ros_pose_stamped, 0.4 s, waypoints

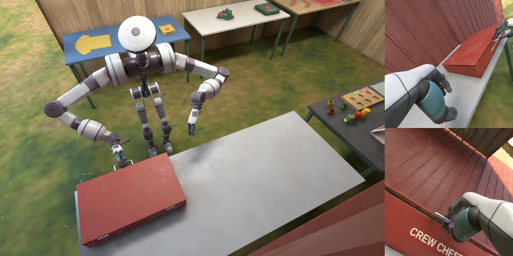R 625 -353 106, 89 0 -46, 46 0 89, 0, tips 20 57 149, 36 58 151, 6 63 152. L 595 182 191, 16 -10 -98, -82 53 -19, 44, tips 22 -26 153, 30 -90 155, 6 -90 155. Base. Camera 1424 -182 1369, -57 25 -78, 40 92 0
right_pose: {position: {x: 0.6251, y: -0.3526, z: 0.1059}, orientation: {x: 0.602, y: 0.605, z: 0.370, w: 0.368}}
right_gripper: {position: 0.0000}
right_thumb: {thumb_x: 0.0204, thumb_y: 0.0568, thumb_z: 0.1493}
right_index: {index_x: 0.0363, index_y: 0.0580, index_z: 0.1514}
right_middle: {middle_x: 0.0057, middle_y: 0.0632, middle_z: 0.1524}
left_pose: {position: {x: 0.5953, y: 0.1817, z: 0.1912}, orientation: {x: -0.476, y: 0.874, z: -0.085, w: 0.046}}
left_gripper: {position: 0.0436}
left_thumb: {thumb_x: 0.0218, thumb_y: -0.0258, thumb_z: 0.1534}
left_index: {index_x: 0.0303, index_y: -0.0896, index_z: 0.1547}
left_middle: {middle_x: 0.0057, middle_y: -0.0899, middle_z: 0.1547}
base: {forward: 0.0000, left: 0.0000, turn_left: 0.000}

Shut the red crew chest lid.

right_pose: {position: {x: 0.6234, y: -0.3520, z: 0.0984}, orientation: {x: 0.599, y: 0.604, z: 0.371, w: 0.372}}
right_thumb: {thumb_x: 0.0254, thumb_y: 0.0807, thumb_z: 0.1393}
right_index: {index_x: 0.0282, index_y: 0.0434, index_z: 0.1444}
right_middle: {middle_x: 0.0060, middle_y: 0.0575, middle_z: 0.1493}
left_pose: {position: {x: 0.5943, y: 0.1822, z: 0.1917}, orientation: {x: -0.481, y: 0.871, z: -0.087, w: 0.046}}
left_thumb: {thumb_x: 0.0217, thumb_y: -0.0259, thumb_z: 0.1534}
left_index: {index_x: 0.0303, index_y: -0.0895, index_z: 0.1549}
base: {forward: 0.0005, left: 0.0000, turn_left: 0.000}
